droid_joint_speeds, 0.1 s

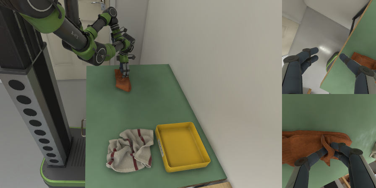R joints -62 32 49 15 -78 125, 341 237 894, 10 -44 -89, 42 -79 44, 7, tips 0 -12 144, 12 13 146, -12 12 145. L joints 62 -12 118 39 -112 70, 288 463 967, 12 16 -98, 54 -84 -7, 54, tips 0 36 145, 12 -35 146, -12 -35 146. Torso joints 768. Base. Camera 334 -711 1664, 11 71 -70, 99 -3 12

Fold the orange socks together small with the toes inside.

[-0.05, 0.08, -0.11, 0.00, 0.04, 0.04, 0.69, 0.000, 0.000, 0.000, 0.000, 0.000, 0.000, 0.000, 0.000, 0.000, 0.00, 0.00, 0.00, 0.00, 0.00, 0.00, 0.56, 0.000, 0.000, 0.000, 0.000, 0.000, 0.000, 0.000, 0.000, 0.000, 0.000, 0.000, 0.000, 0.00]
